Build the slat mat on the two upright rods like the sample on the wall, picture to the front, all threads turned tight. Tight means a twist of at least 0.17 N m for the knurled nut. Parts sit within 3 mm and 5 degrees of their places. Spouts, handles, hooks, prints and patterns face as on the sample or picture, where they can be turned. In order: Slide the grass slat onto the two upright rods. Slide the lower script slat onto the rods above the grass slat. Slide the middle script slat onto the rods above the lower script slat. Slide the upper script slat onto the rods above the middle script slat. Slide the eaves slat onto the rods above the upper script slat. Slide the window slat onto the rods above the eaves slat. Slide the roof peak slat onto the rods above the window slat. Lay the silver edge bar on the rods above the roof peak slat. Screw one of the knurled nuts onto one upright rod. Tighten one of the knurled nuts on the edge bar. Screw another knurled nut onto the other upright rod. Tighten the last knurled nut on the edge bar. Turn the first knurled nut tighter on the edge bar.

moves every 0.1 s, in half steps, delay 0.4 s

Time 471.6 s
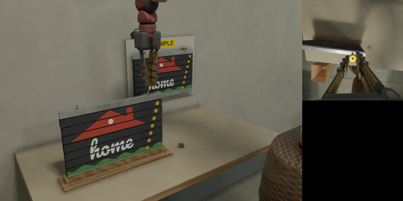C517 R496552501500600500573500568023e577441448

R502510499
R502508499
R504508501
R504506501
hold
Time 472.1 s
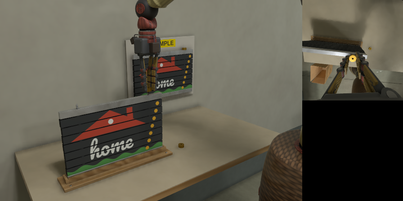C517 R496557502500600500573500568023e576442449

hold
R504500501500546500500
R504500501500594500500
R504500501500618500500
R504498501500618500500
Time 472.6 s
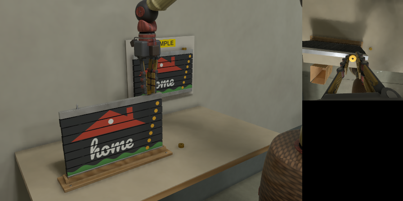C517 R496559501499600500573500568023e575443449

R504498501500618500500
R504498501498618501500
R504498501498618501500
R504498501498618501500
R504498501500618500500
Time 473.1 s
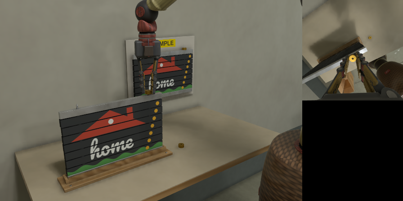C517 R496559502500600500600500492023e575443449

R504498499500618500500
R504498499500618500500
R502498501498618501500
R502498501498618501500
R502498501498618501500
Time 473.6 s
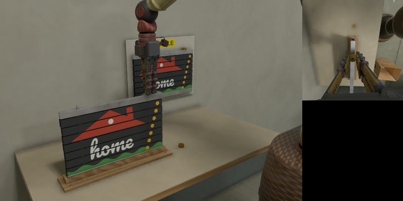C517 R496559502500600500543500410023e575443449

R504498499500618500500
R504498499501618502500
R504498499501618502500
R502498501499618502500
R502498501498618501500
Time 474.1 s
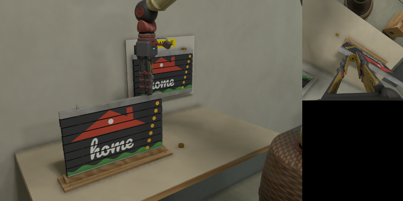C517 R496559502500600500444500417023e575444449

R502498501498618501500
R504498499501618502500
R504498499501618502500
R504498501501618502500
R502498501500618500500
